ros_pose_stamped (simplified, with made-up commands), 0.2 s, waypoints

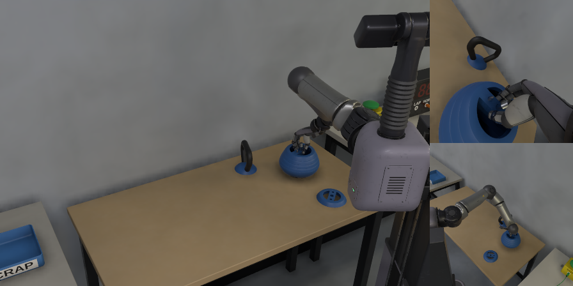R 156 -588 881, 7 7 -99, 72 -70 0, 18, tips 13 23 105, 18 54 105, 3 55 105, -10 55 102. Base. Camera 503 1086 1899, 0 -86 -51, -100 0 1
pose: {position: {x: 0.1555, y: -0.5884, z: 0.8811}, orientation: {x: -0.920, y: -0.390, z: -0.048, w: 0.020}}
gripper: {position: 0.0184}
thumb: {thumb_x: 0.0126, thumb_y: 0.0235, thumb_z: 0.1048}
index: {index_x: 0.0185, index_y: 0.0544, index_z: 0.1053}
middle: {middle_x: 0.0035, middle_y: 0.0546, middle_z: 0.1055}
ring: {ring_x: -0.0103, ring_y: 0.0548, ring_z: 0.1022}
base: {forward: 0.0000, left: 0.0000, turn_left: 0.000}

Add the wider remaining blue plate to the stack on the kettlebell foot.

pose: {position: {x: 0.1553, y: -0.5874, z: 0.8802}, orientation: {x: -0.920, y: -0.389, z: -0.048, w: 0.020}}
gripper: {position: 0.0033}
thumb: {thumb_x: 0.0136, thumb_y: 0.0375, thumb_z: 0.1008}
index: {index_x: 0.0175, index_y: 0.0474, index_z: 0.1033}
middle: {middle_x: 0.0035, middle_y: 0.0496, middle_z: 0.1035}
ring: {ring_x: -0.0103, ring_y: 0.0528, ring_z: 0.1022}
base: {forward: 0.0000, left: 0.0001, turn_left: 0.000}
